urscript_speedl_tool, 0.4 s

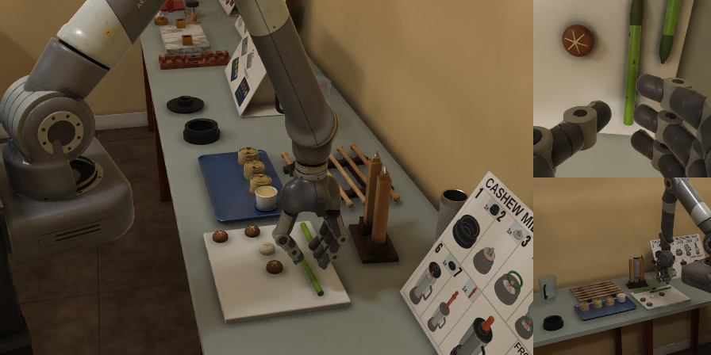R 86 781 1103, 1 100 0, 96 -1 26, 20, tips 0 -22 176, 30 21 178, 0 21 178, -30 21 178. Base. Camera 1672, 0 49 87, 100 0 0

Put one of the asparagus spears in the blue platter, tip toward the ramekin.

speedl(in_tool([-0.001, 0.002, -0.001, 0.01, 0.00, 0.00]), a=5)
rq_move(213)
set_thumb([0.000, -0.014, 0.005])
set_index([0.000, 0.022, 0.008])
set_middle([0.000, 0.013, 0.004])
set_ring([0.000, 0.020, 0.005])
set_base([0.000, 0.000, 0.000])
